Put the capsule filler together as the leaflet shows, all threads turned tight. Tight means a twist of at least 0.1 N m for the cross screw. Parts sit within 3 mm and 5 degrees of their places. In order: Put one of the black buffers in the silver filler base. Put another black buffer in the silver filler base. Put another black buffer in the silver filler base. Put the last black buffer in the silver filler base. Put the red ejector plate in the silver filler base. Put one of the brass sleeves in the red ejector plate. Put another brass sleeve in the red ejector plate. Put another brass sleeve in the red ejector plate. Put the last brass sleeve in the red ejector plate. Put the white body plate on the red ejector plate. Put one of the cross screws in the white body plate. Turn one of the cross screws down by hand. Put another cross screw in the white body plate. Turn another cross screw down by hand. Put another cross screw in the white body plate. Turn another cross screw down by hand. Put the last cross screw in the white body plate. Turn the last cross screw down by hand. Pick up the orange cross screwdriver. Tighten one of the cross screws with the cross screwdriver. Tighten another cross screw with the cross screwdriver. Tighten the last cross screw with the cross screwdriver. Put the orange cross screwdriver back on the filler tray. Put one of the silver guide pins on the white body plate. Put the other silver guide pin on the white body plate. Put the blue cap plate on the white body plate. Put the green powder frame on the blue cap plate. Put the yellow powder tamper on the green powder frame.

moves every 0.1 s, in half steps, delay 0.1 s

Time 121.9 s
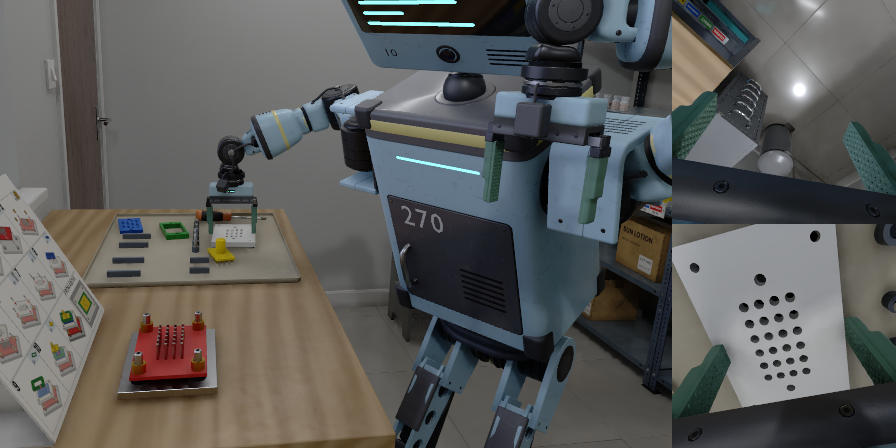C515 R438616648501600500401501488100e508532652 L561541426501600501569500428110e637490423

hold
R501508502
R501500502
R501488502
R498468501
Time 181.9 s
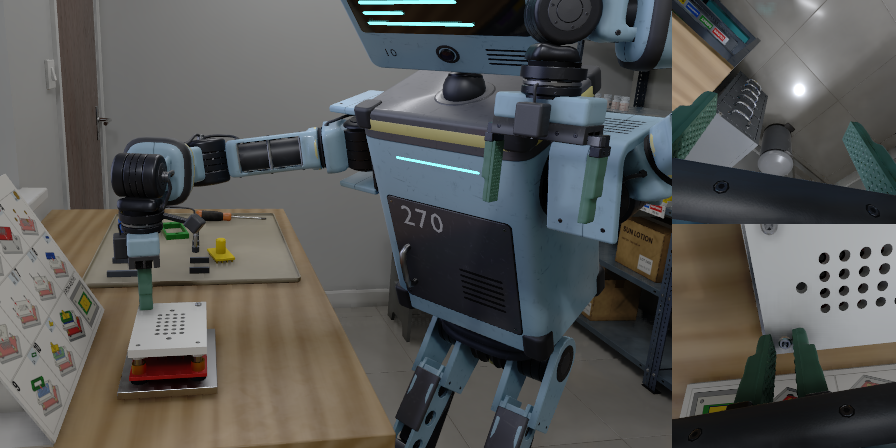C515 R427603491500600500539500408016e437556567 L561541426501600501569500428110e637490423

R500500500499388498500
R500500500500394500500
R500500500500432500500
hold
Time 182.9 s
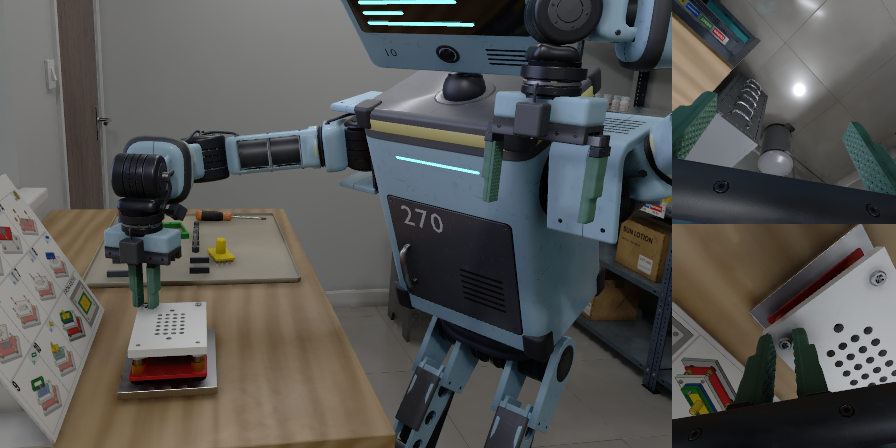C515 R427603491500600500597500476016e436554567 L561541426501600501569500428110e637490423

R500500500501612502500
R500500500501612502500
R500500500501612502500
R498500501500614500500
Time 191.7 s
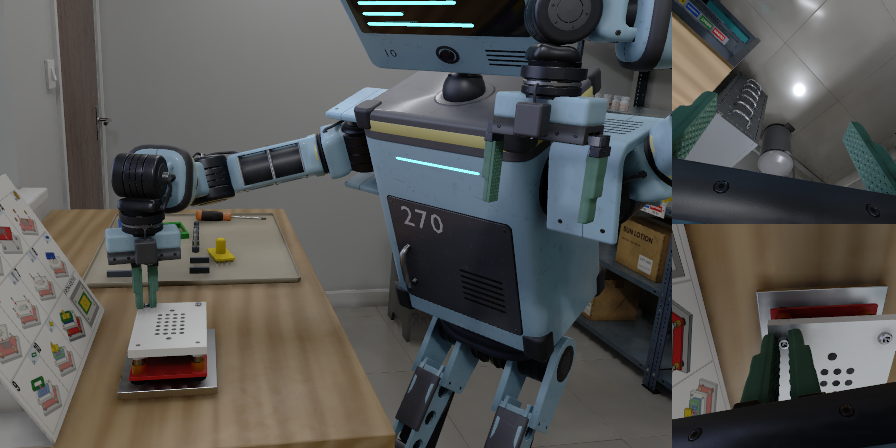C515 R427603491500600500595500530014e439565565 L561541426501600501569500428110e637490423

R502502499499396498500e496484505
R500500500500388500500
R500500500498386501500
R501500502499386498500
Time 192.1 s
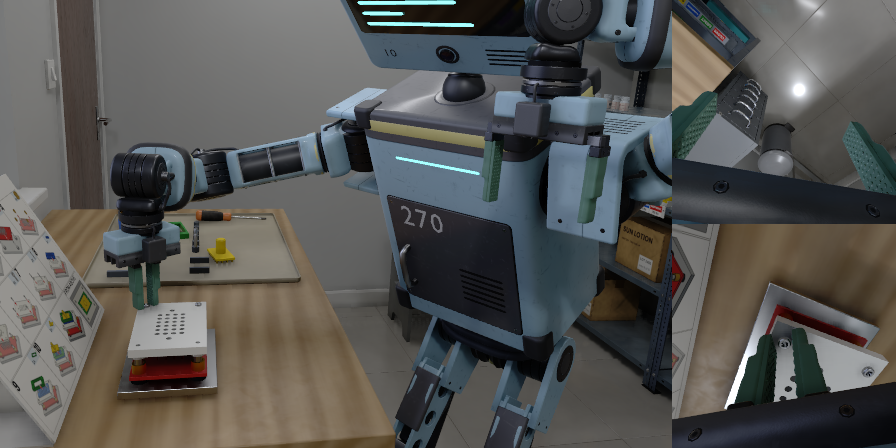C515 R427603491500600500552500586016e438562566 L561541426501600501569500428110e637490423

R501500502499388498500
R500500500497388499500
R500500500498386501500
R500500500500386500500
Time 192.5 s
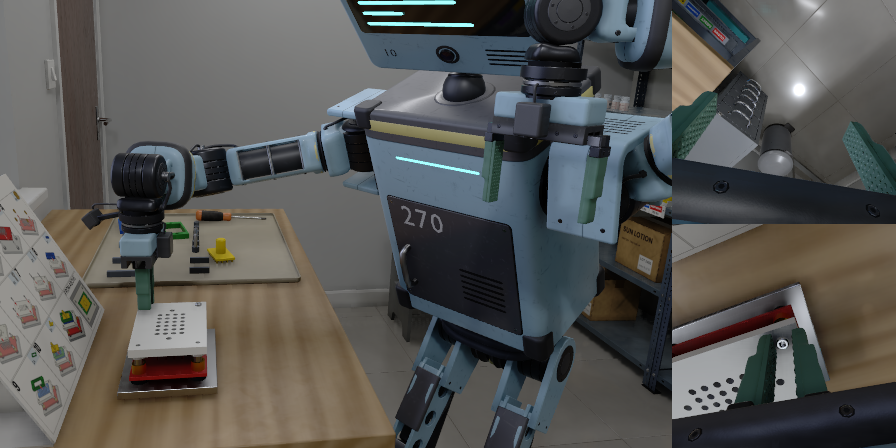C515 R427603491501600500481500598016e438561567 L561541426501600501569500428110e637490423

R500500500500388500500
R500500500499388498500
R500500500499386498500
R499500498499386498500
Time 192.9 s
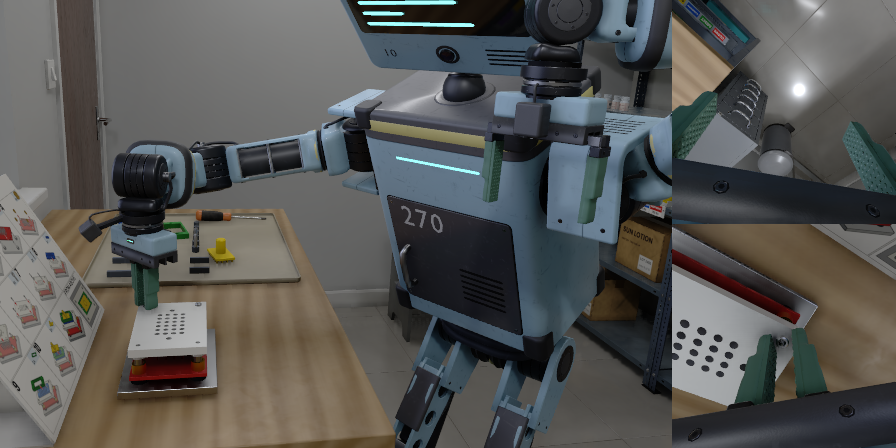C515 R427603491501600500409500542016e437559567 L561541426501600501569500428110e637490423

R500500500499388498500
R500500500497388499500
R500500500498388501500
R500500500500386500500
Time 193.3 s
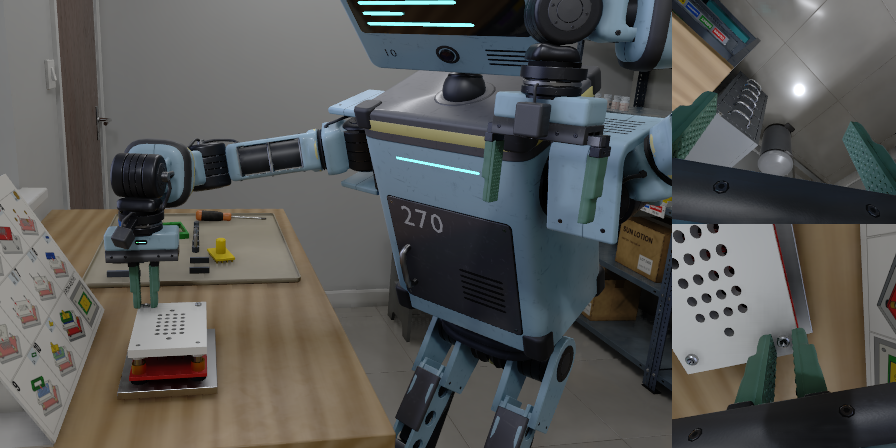C515 R427603491501600500404501471016e437558567 L561541426501600501569500428110e637490423

R500500500500386500500e498486501
R500500500499386498500
R500498500499388498500
R500500500499388498500
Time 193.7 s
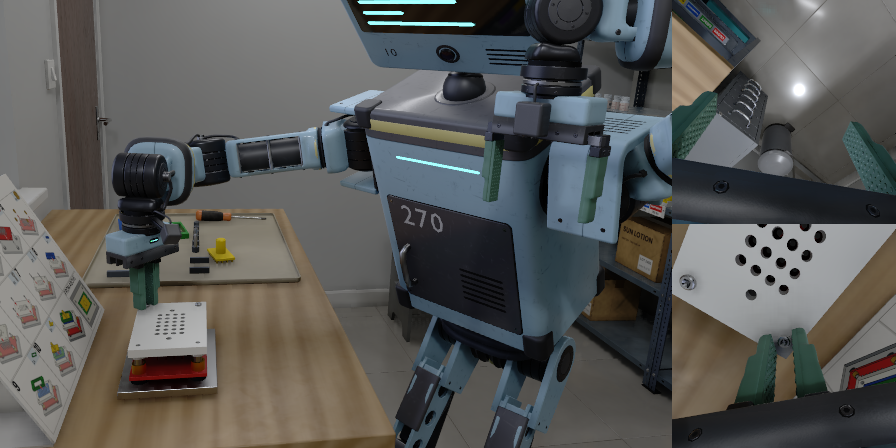C515 R427603491500600500468500405016e437556567 L561541426501600501569500428110e637489423

R500500500500388500500
R500500500500386500500
R500500500499386498500
R500500500499386498500
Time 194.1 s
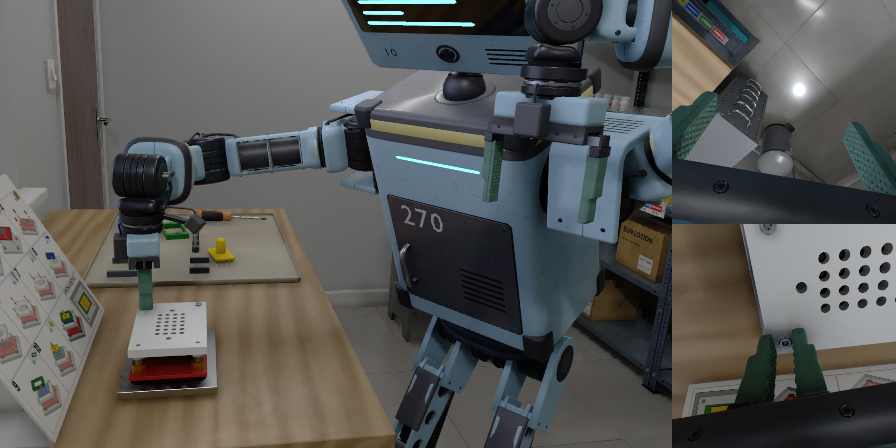C515 R427603491500600500539500408016e436555567 L561541426501600501569500428110e637489423

R500500500499386498500
R500500500500394500500
R500500500498434501500
R500500500500476500500
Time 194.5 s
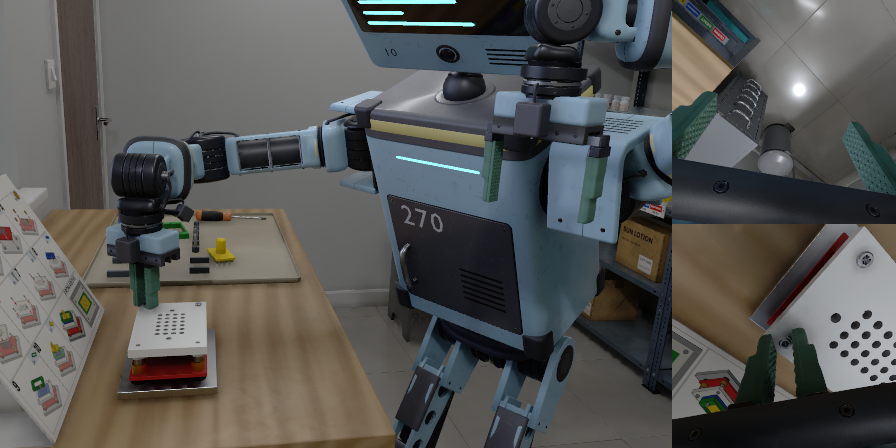C515 R427603491501600500594500466016e436554567 L561541426501600501569500428110e637489423

hold
R500500500500500500500
R500500500500508500484
R500500500500546500500
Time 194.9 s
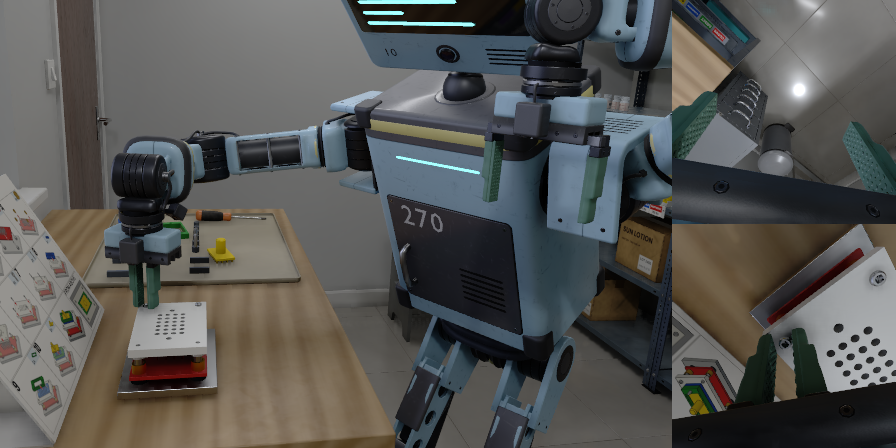C515 R427603491500600500597500476016e436554567 L561541426501600501569500428110e637489423

R500500500500588500500
R497500499501610502500e498498501
R497500499501614502500
R497500499501614502500
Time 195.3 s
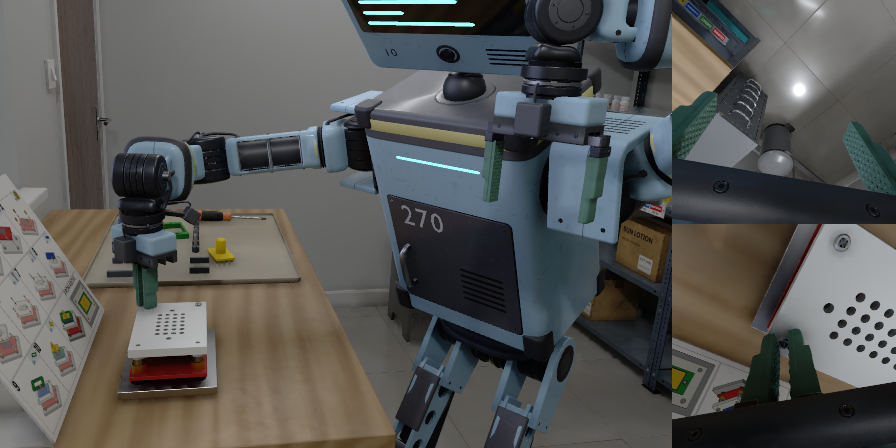C515 R427603491501600500571500430010e436554567 L561541426501600501569500428110e637490423

R498500501501612502500
R497500502501614502500
R497500502501614502500
R497500502501614502500
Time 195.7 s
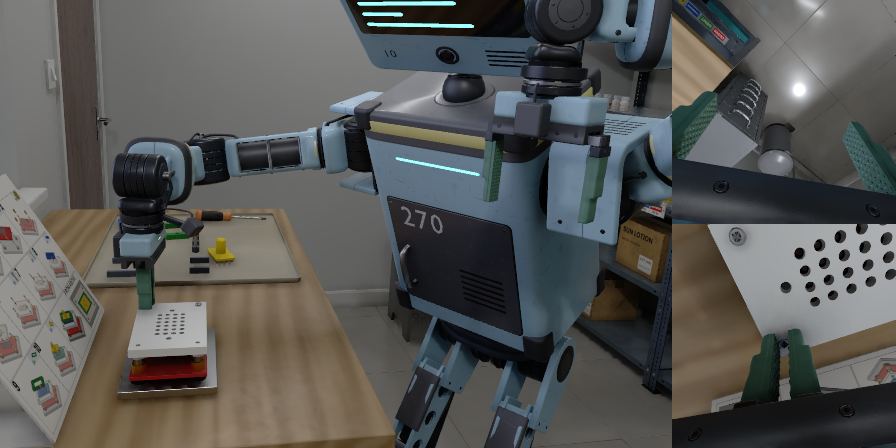C515 R427603491501600500485500401010e436556567 L561541426501600501569500428110e637490423

R497500502503614501500
R497500502503614501500
R498500504503614501500
R498500504501612502500
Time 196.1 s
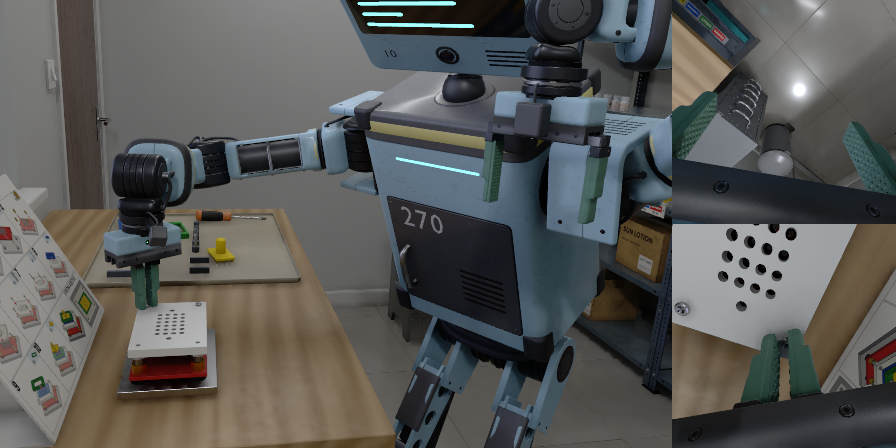C515 R427603491501600500416501446010e437558567 L561541426501600501569500428110e637490423

R498500504501612502500
R498500504503614501500e502500499
R498500504503614501500
R499498503503614501500
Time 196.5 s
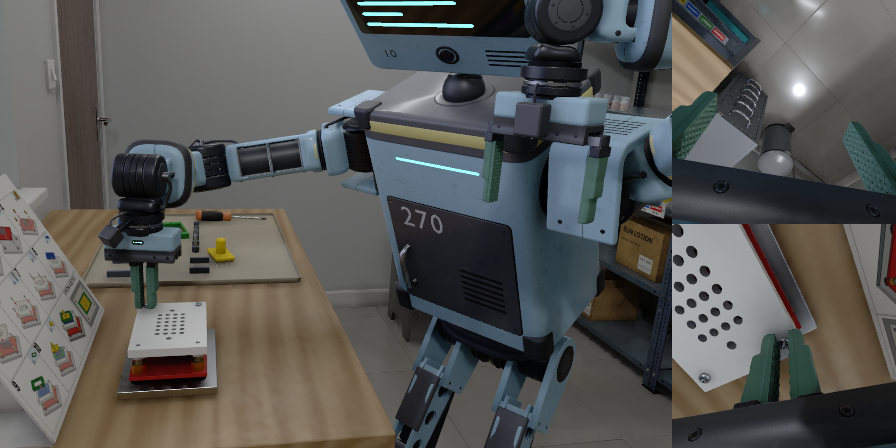C515 R427603491501600499403501526010e437558567 L561541426501600501569500428110e637489423

R499498503503614501500
R499498503503612501500
R499498503503612501500
R499498503503614501500
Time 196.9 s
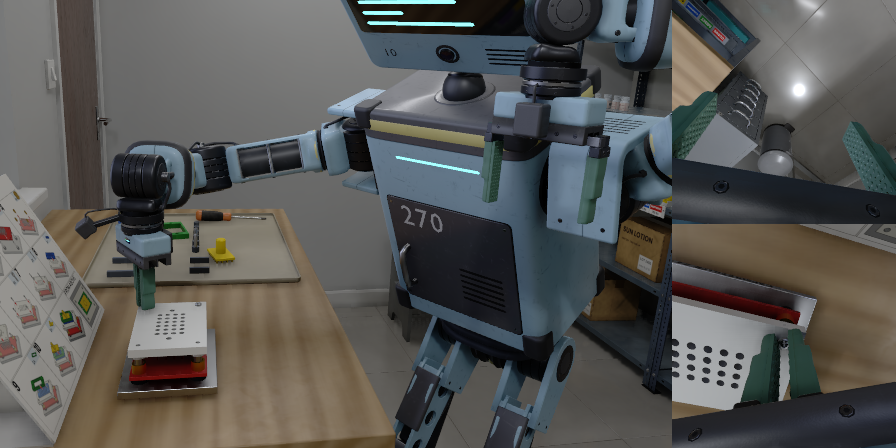C515 R427603491501600500454501589010e438561566 L561541426501600501569500428110e637489423

R501498502503612501500
R501498502501612502500
R501498502501614502500
R501498502500614500500
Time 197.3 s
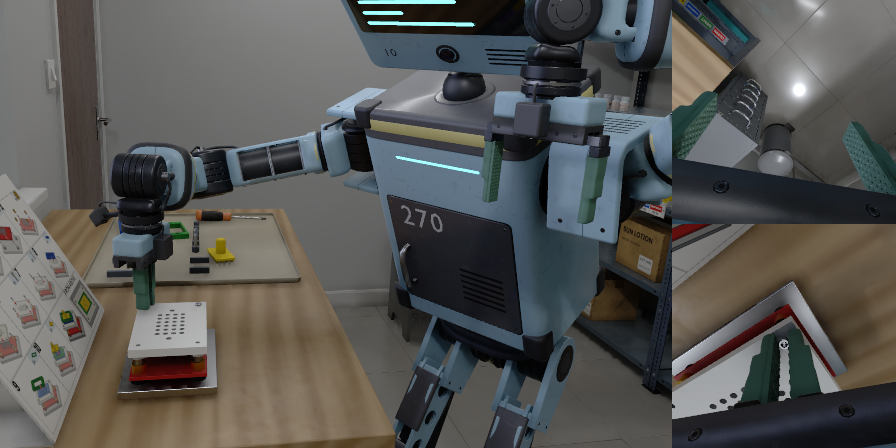C515 R427603491500600500535500593010e438563566 L561541426501600501569500428110e637489423

R500498500502614499500e500502500
R500498500502612499500
R500498500501604502510
R500498500501566502500
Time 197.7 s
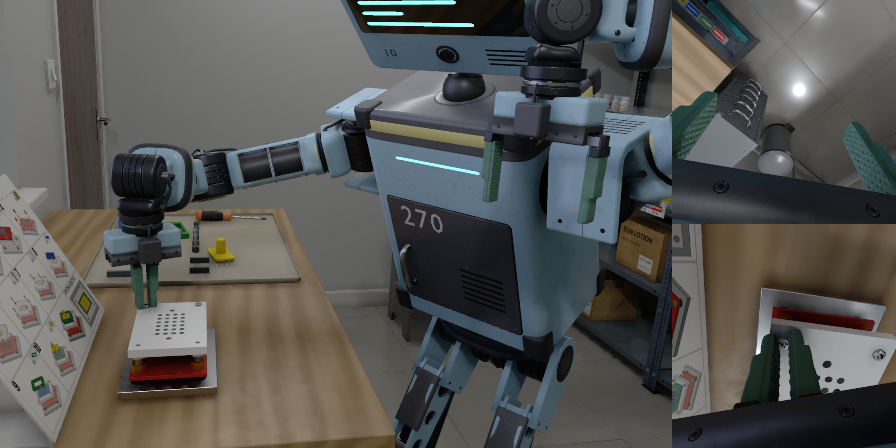C515 R427603491501600500593499537011e438564566 L561541426501600501569500428110e637490423

R500500500500526500500
hold
hold
hold
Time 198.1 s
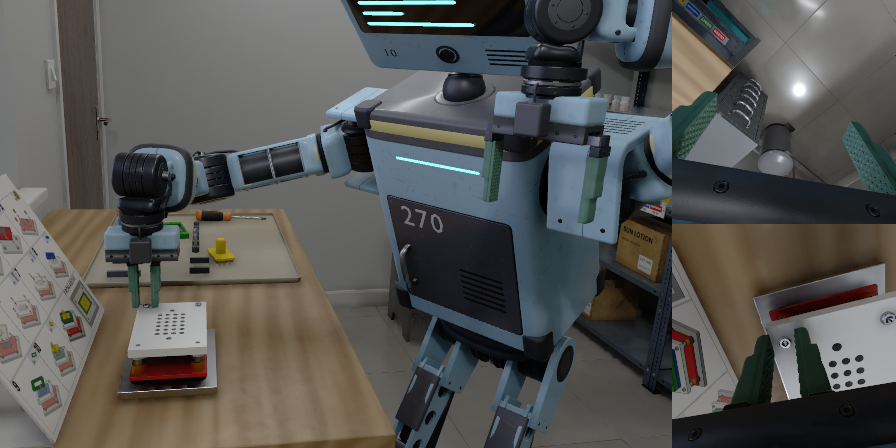C515 R427603491500600500599500517020e438564566 L561541426501600501569500428110e637490423

R499494514500496500500
R498486532500492500500
R494488560500480500500
R494496586502468499500
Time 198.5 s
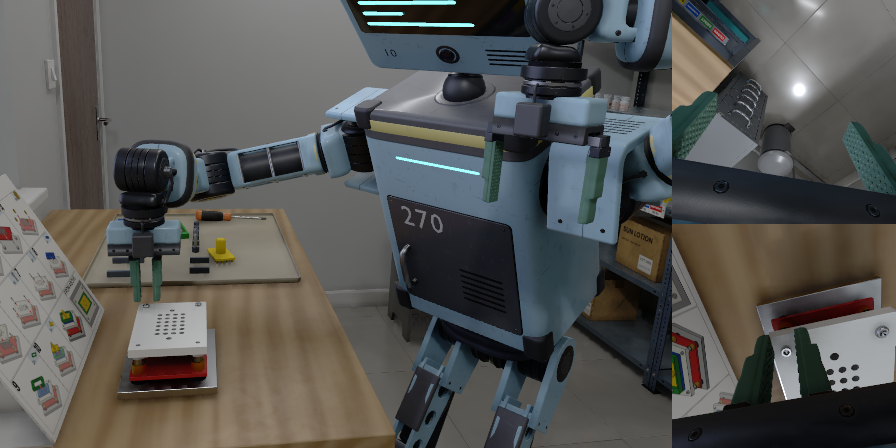C515 R426601496500600500598500522020e438564569 L561541426501600501569500428110e637490423

R491500604501462497500
R490502611499460498500
R491504613500460500500
R490504611500462500500
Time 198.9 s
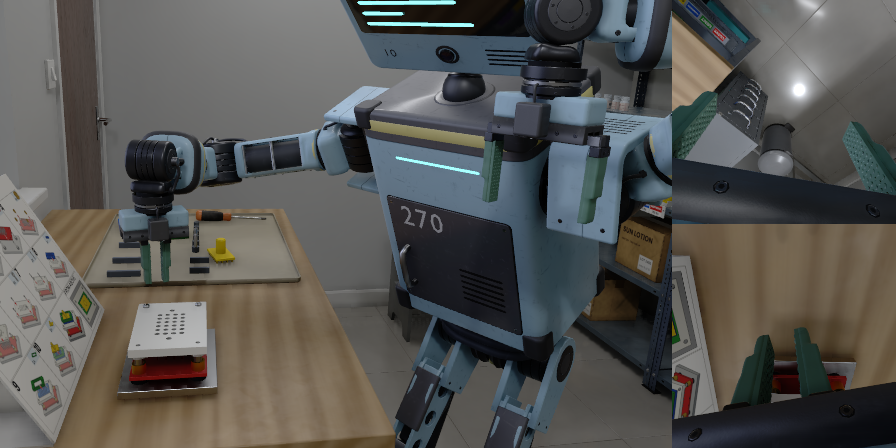C515 R424601521500600500586500551020e441559595 L561541426501600501569500428110e637490422

R490502611500462500500
R489502612500462500500
R489502612499460498500
R490504611501460497503
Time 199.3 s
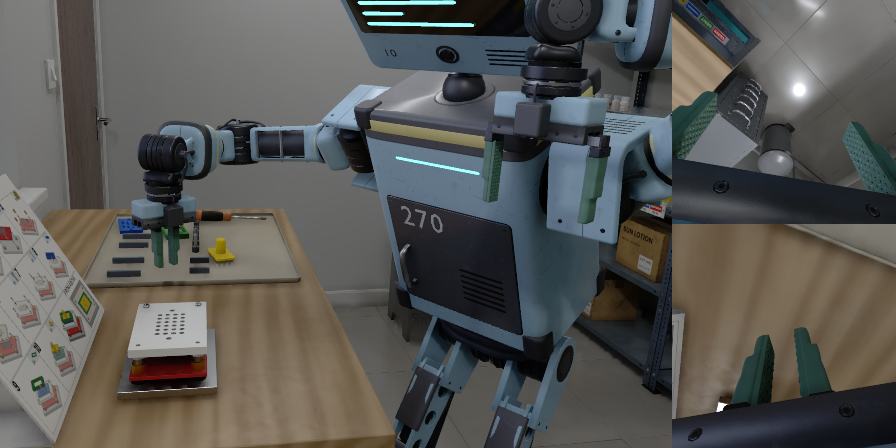C515 R422602545500600500568500573020e450549617 L561541426501600501569500428110e637490422

R491504613500460500500
R491504613500462500500
R490502611500462500500
R490502611500460500500e562446549
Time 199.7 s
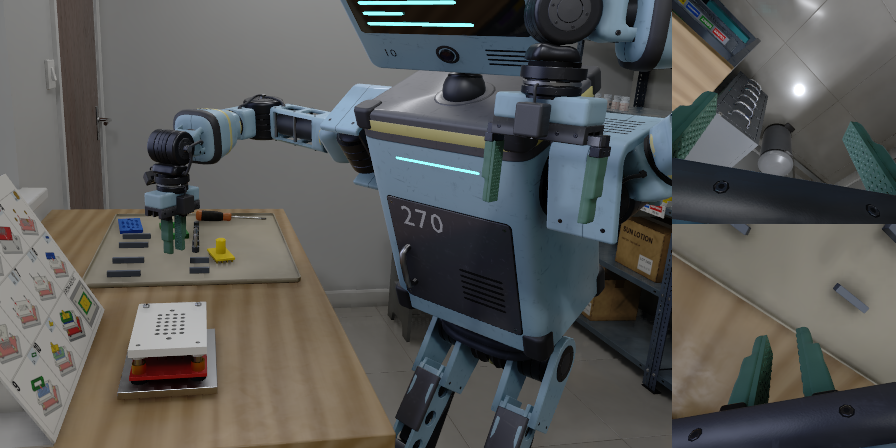C515 R420603566500600500547500588023e460538629 L561541426501600501569500428110e637490422

R489502612500460500500
R489504612500462500500
R490504611500462500500
R490502611500460500500
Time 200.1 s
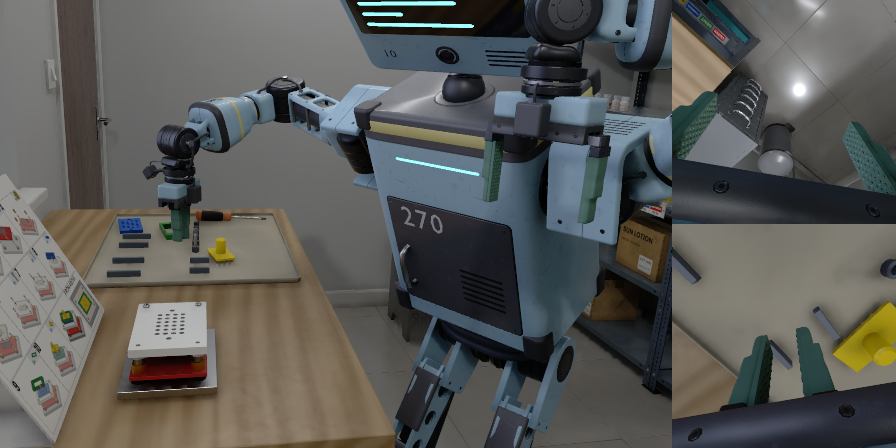C515 R418604594500600500517500599023e476525639 L561541426501600501569500428110e637490423

R489502612500460500500
R489502612500460500500e536492518
R490504611500460500500
R490504611500460500500
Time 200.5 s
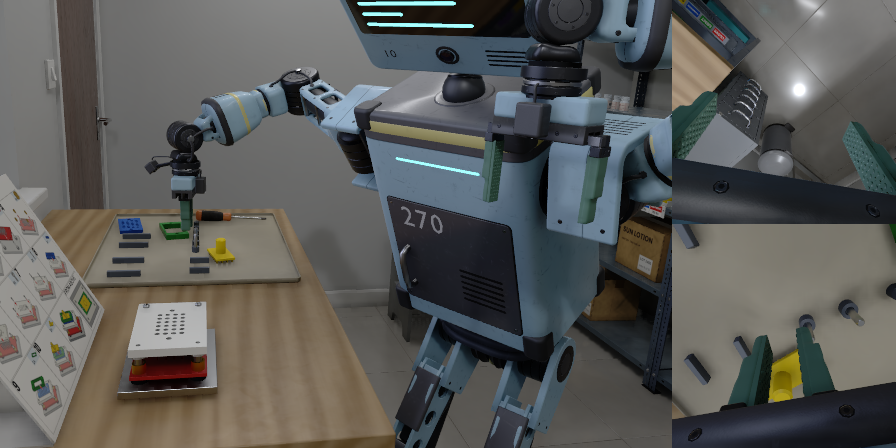C515 R416604618500600500488500599023e484522643 L561541426501600501569500428110e637490422

R490502611500460500500
R490502611500460500500
R490504607500462500500e507516508
R491504597500466500500e501520506
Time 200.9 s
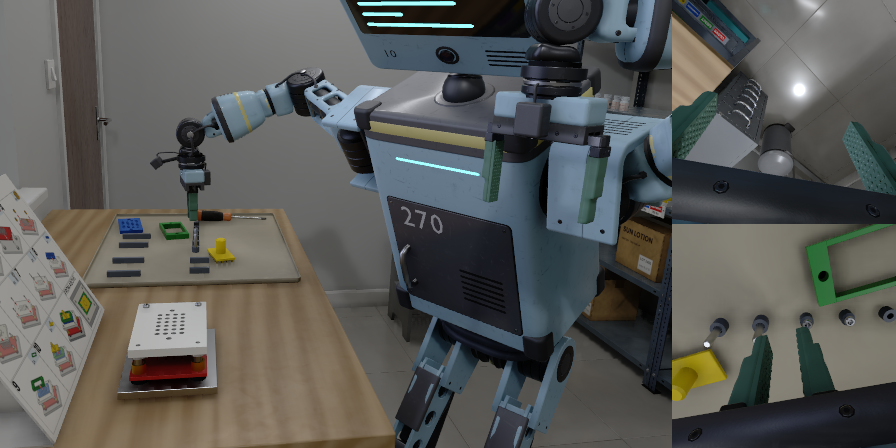C515 R414605639501600500463501593023e486523644 L561541426501600501569500428110e637490422

R493502572503472501500e498516504
R495502550503480501500
R497500523
R500500507500498500500
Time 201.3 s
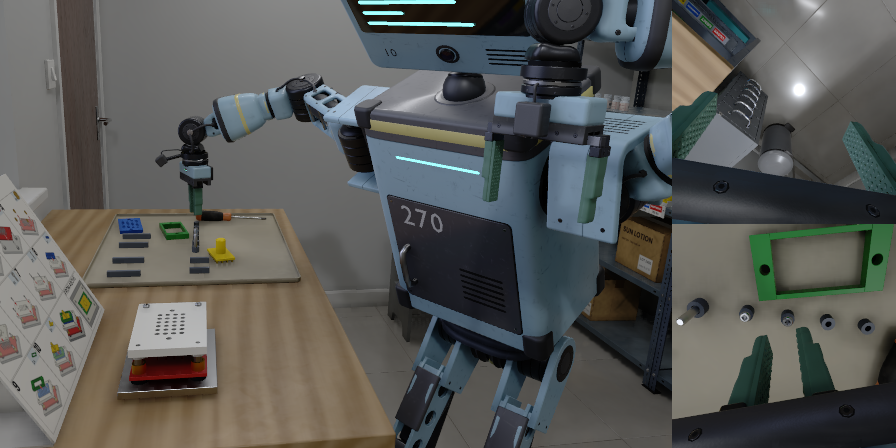C515 R413605653500600500447500585023e486526645 L561541426501600501569500428110e637490423

hold
hold
R500522500
R500544500
R497548499
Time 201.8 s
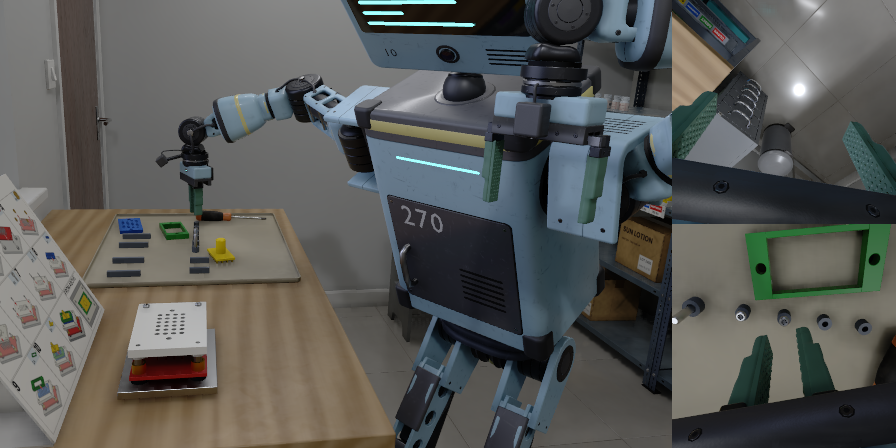C515 R413608654500600500447500585023e485528645 L561541426501600501569500428110e637490423

R497540499
R500528500
R502516499
R500506500
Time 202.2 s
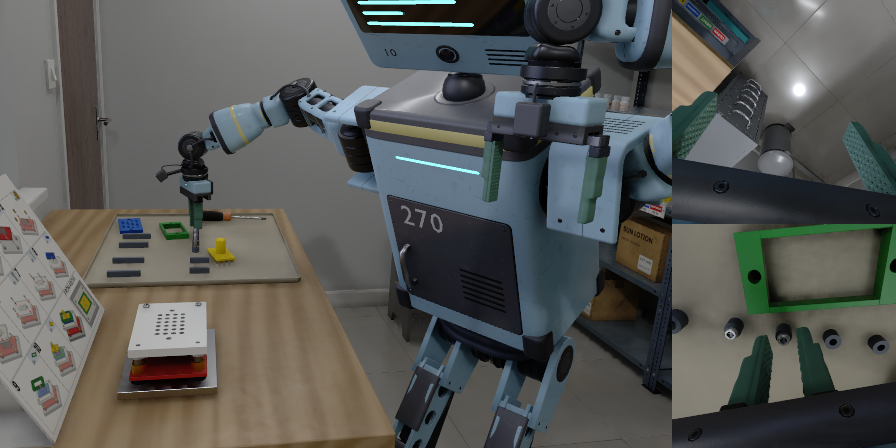C515 R413616654500600500447500585023e482530644 L561541426501600501569500428110e637490423

R500502500
hold
R500500500500500500477
hold
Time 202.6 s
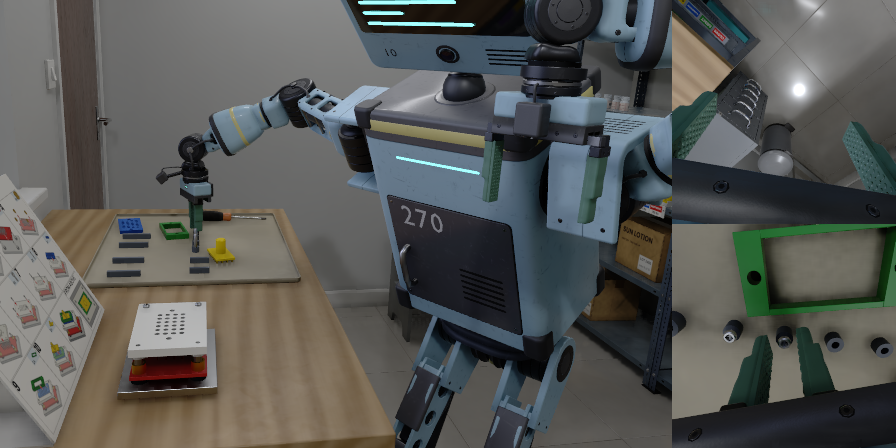C515 R413617653500600500447500585023e482530644 L561541426501600501569500428110e637490423

hold
hold
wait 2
R500484500
R500462500
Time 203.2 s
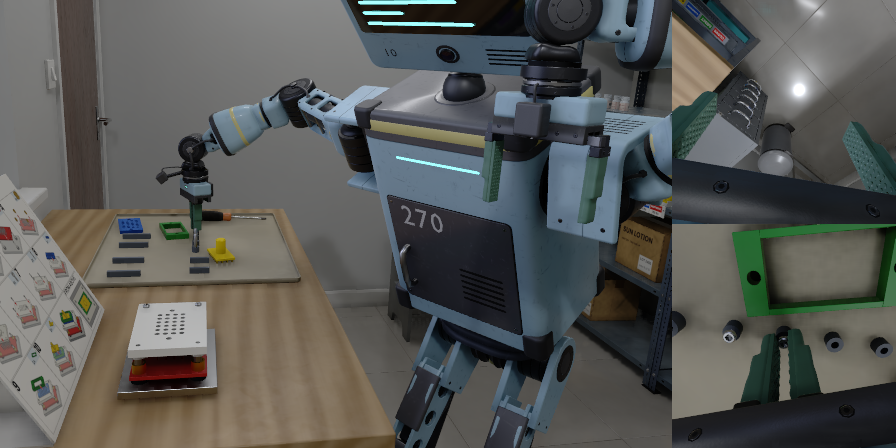C515 R413617653500600500447500585009e482530644 L561541426501600501569500428110e637490423

R502432499e520482506
R501412495500498500500e525478506
R504412476500488500500e524474504
R510426454499474498500e523474503
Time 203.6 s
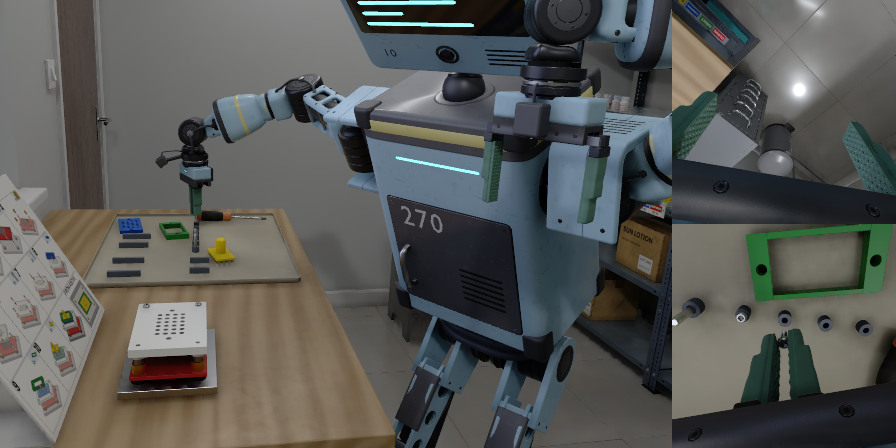C515 R413603653500600500446500584009e486526645 L561541426501600501569500428110e637490422

R516454430499458498500e521480504
R519482411499444498500e516488504
R521498403500440500500e508494502
R521502400498440501500e503498501
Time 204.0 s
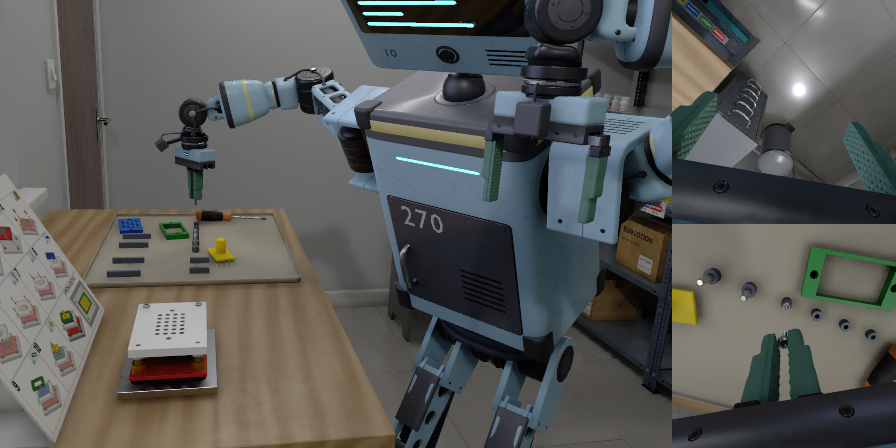C515 R416593637500600501421500561009e491521646 L561541426501600501569500428110e637490423

R523502399497440499500e497502499
R521500400499440498500e489506497
R521502400499438498500
R522502398497438499500
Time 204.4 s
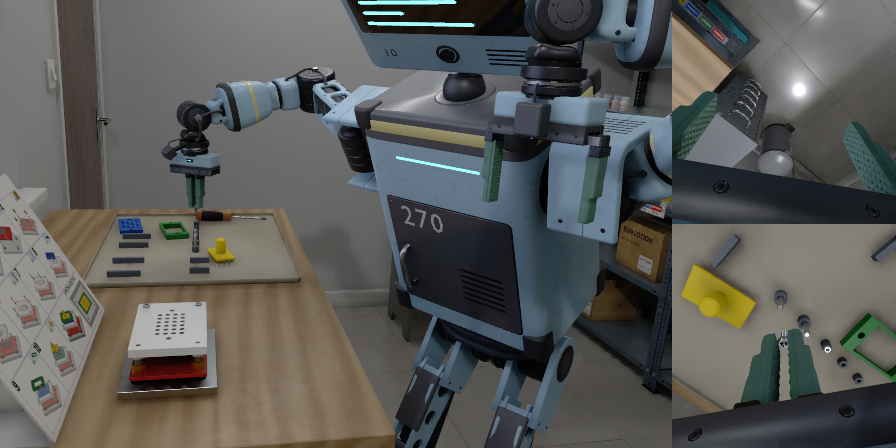C515 R421593615500600501402500520009e489522645 L561541426501600501569500428110e637490423

R523502399497440499500
R523502399499440498500
R521502400500440500500
R521502400500440500500e451528481
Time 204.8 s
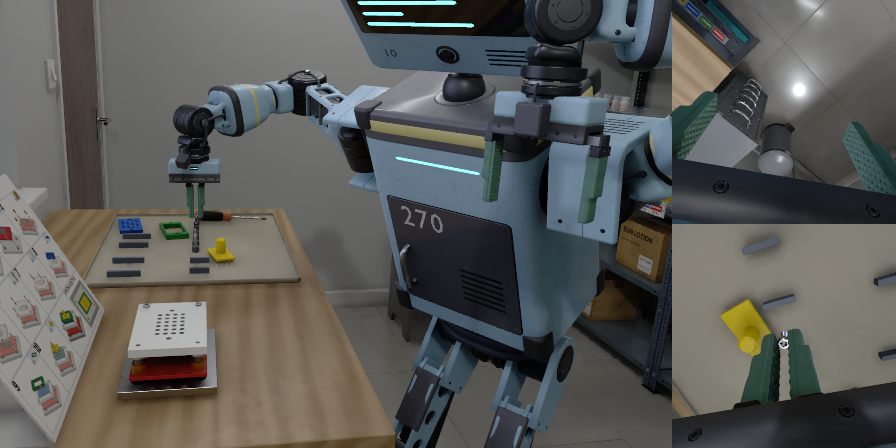C515 R425593596500600500402500480009e484524643 L561541426501600501569500428110e637490423

R521500400499440498500e443538476
R520500399499440498500
R520502399499440498500
R521504400500440500500
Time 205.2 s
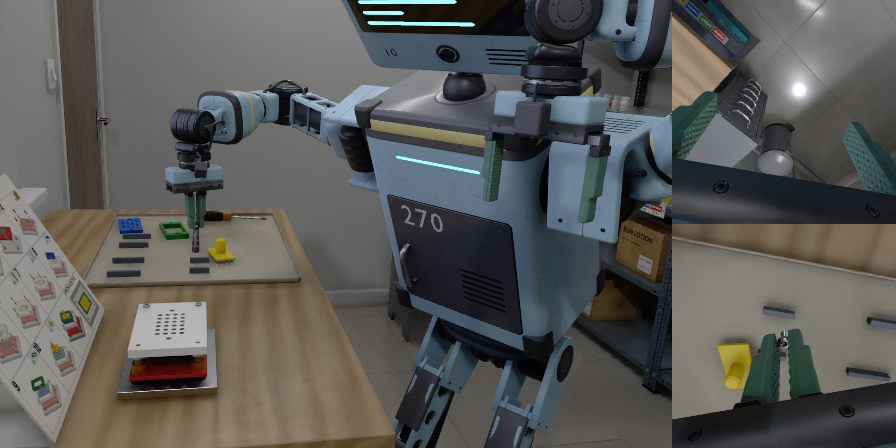C515 R430593574500600500421501439009e472531638 L561541426501600501569500428110e637489423

R521500400498440501500
R523500399497440499500
R521502400499440498500
R521502400500440500500
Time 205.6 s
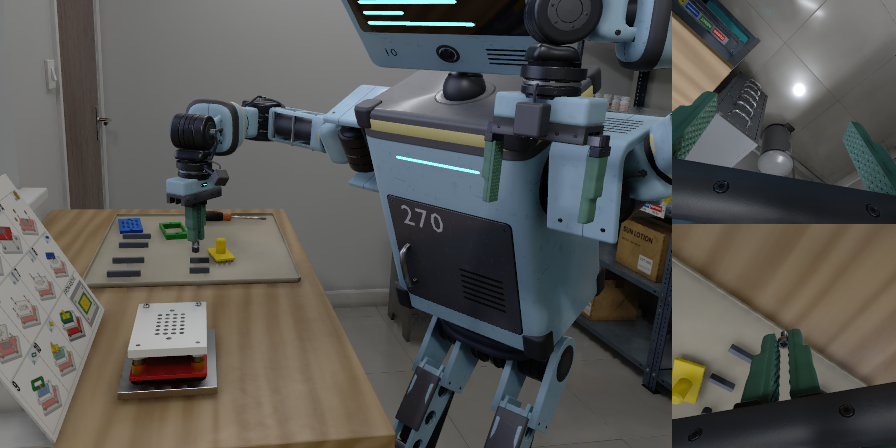C515 R435593550501600500461500408009e453544622 L561541426501600501569500428110e637489423

R521502400498438501500
R523500399498438501500
R523500399500440500500e455536396
R520502399500440500500
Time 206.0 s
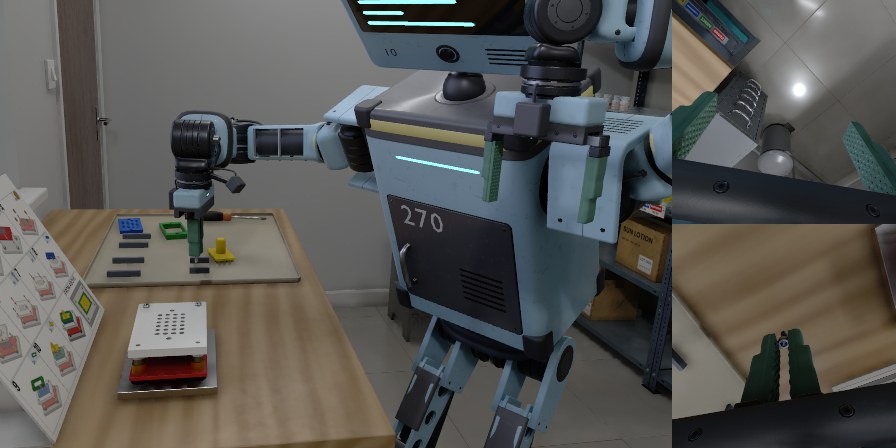C515 R439594531500600500500500400009e445553606 L561541426501600501569500428110e637489423

R520502399499440498500
R523500399499440498500e479510396
R522502402498440501500e485496402
R521502400498440501500e490484403
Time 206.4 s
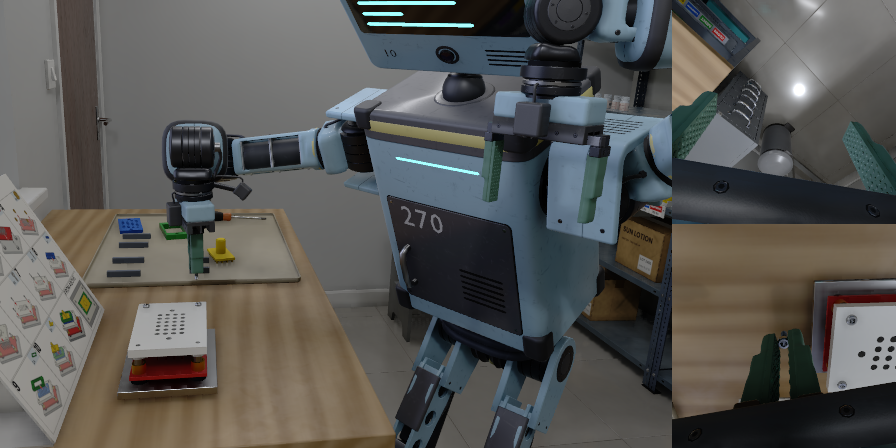C515 R444594506501600501549500413009e437557578 L561541426501600501569500428110e637490423

R521502400497440499500e496484404
R520500399497440499500e502486400
R521502400500440500500
R521500400498440501500
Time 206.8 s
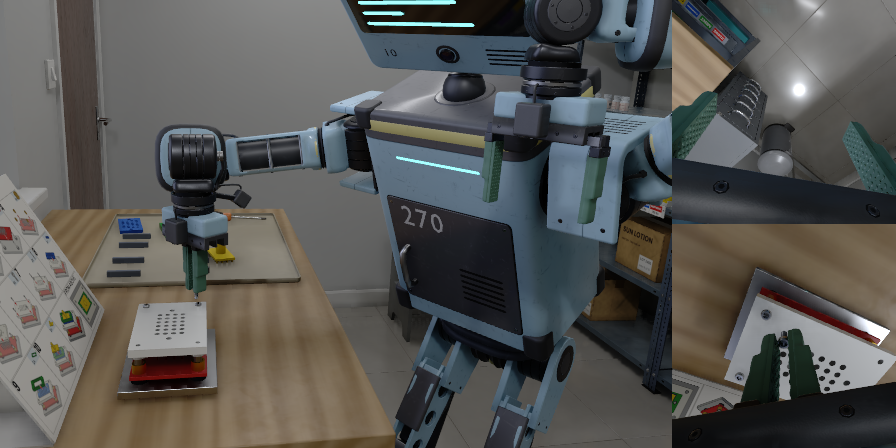C515 R448594487501600500579499438009e437555562 L561541426501600501569500428110e637490422

R522500405498442501500
R520500413498446501500
R515500432500458500500
R510502454500472500500
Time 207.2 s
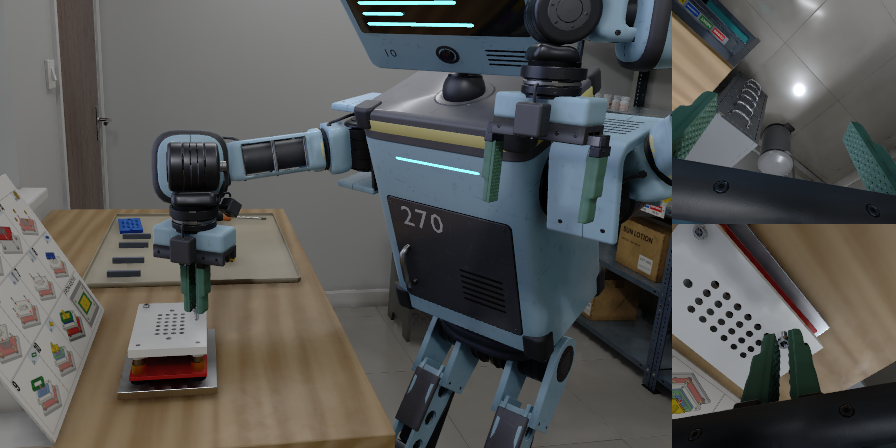C515 R453594465500600501598500481009e442553538 L561541426501600501569500428110e637490423

R504500479497486499500
R501500495
hold
hold
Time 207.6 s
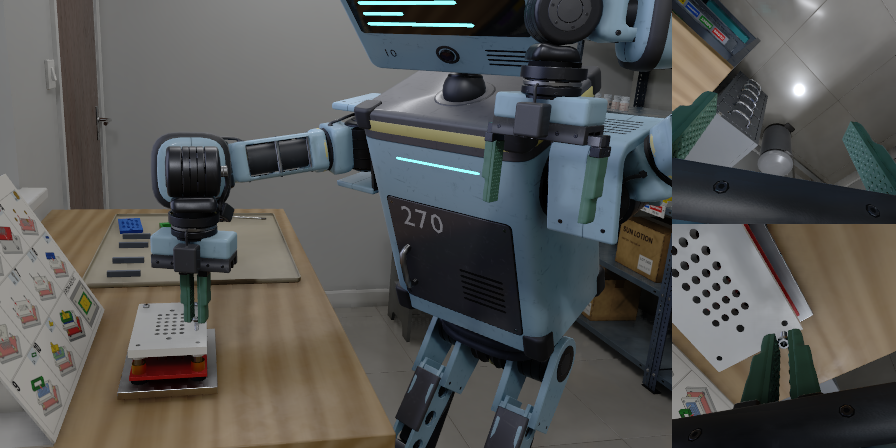C515 R454594461501600500600499490009e443553536 L561541426501600501569500428110e637490423

R501508502500486500500
R501516502500474500500
R501520502500482500500
R500518500500494500500
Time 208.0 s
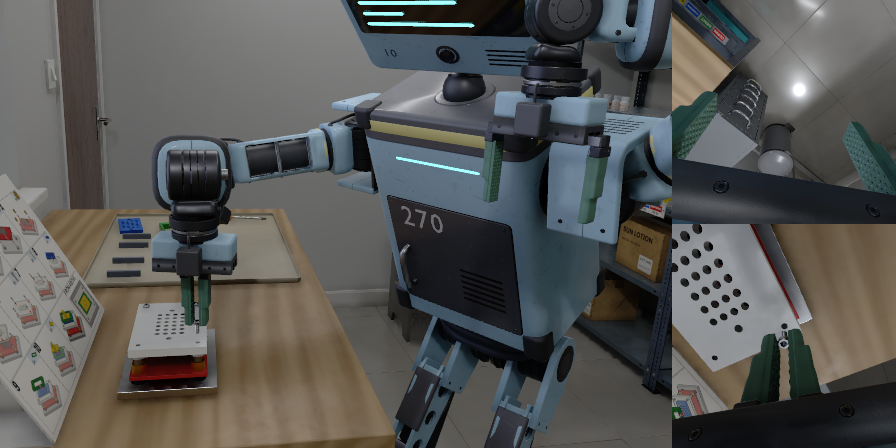C515 R454597461501600500600499501009e443554537 L561541426501600501569500428110e637490423

R500518500
R500518500
R500520500
R500518500
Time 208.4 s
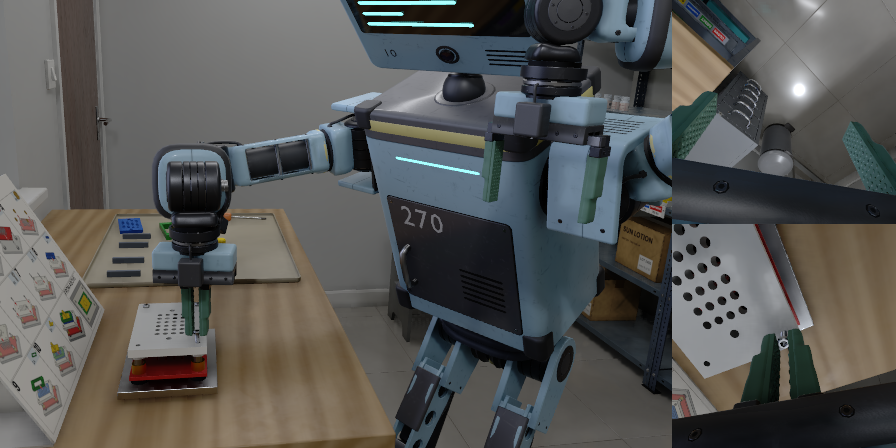C515 R454601461501600500600499502009e443556537 L561541426501600501569500428110e637490423

R500512500
R500504500
hold
hold
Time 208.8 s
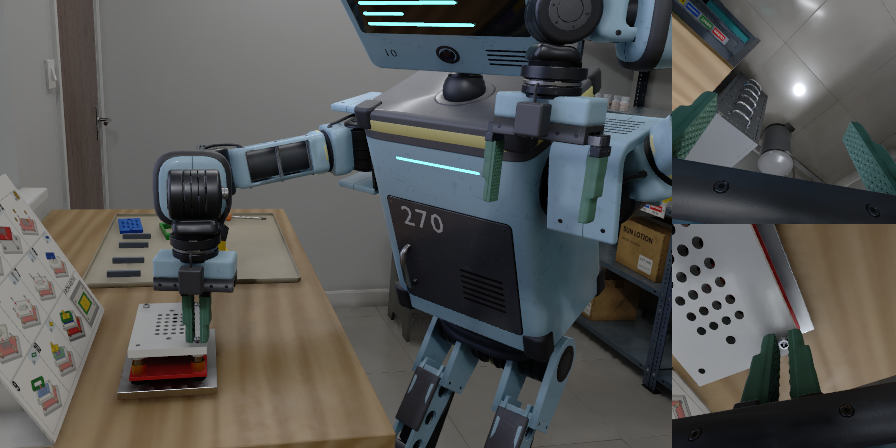C515 R454602461501600500600499502010e444556537 L561541426501600501569500428110e637490423

R500502500501546502500
R500502500501592502500
R500502500500612500500
R500502500500614500500
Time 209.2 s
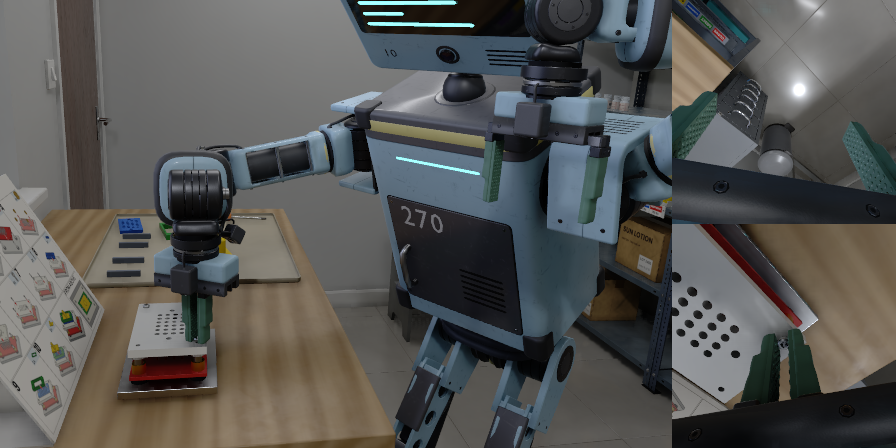C515 R454602461500600500587500451010e444558537 L561541426501600501569500428110e637490423

R500502500500614500500
R500502500502614499500
R500502500503614501500
R500502500501612502500
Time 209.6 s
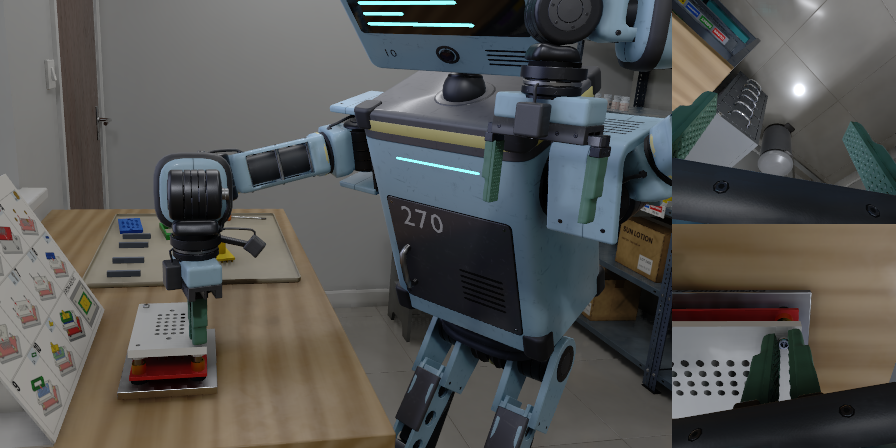C515 R455602461501600500521500402010e444560536 L561541426501600501569500428110e637490423

R498502501501612502500
R498502501500612500500
R498502501500614500500
R498502501501614502500
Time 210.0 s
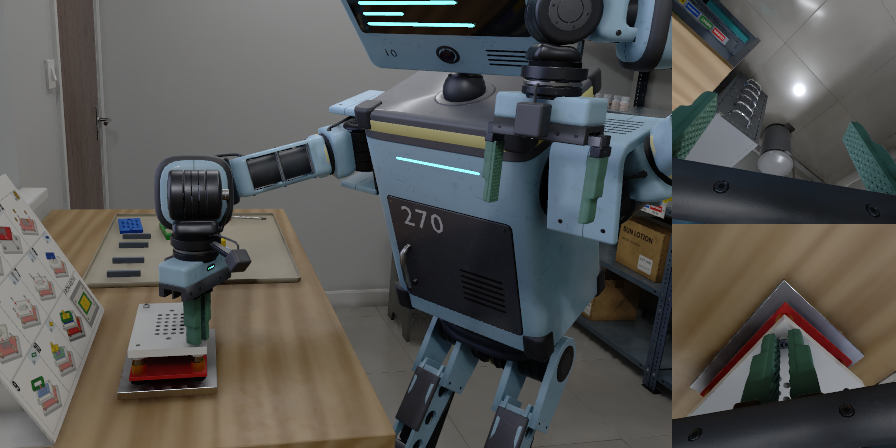C515 R454602461501600500442500419010e445562536 L561541426501600501569500428110e637490423

R498500501503614501500e509520495
R498500501502612499500
R498500501501612502500
R498500501501614502500
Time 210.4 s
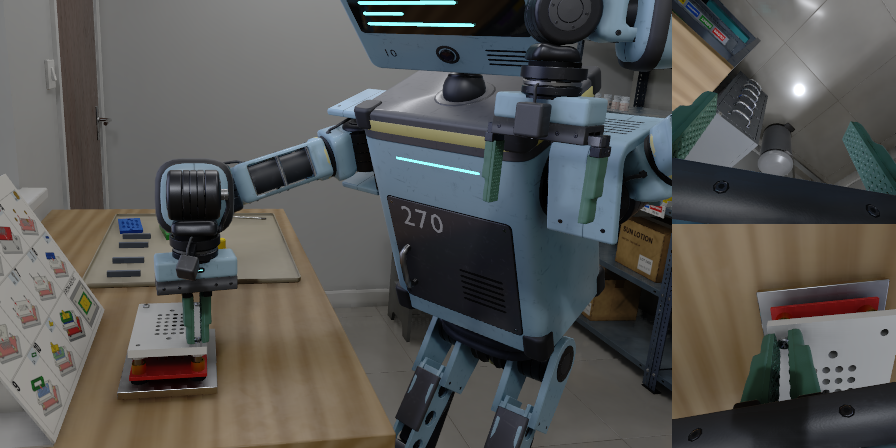C515 R454603461501600500402501478010e446565535 L561541426501600501569500428110e637490423

R500500500501614502500
R500500500501614502500
R500500500500612500500
R500500500500612500500
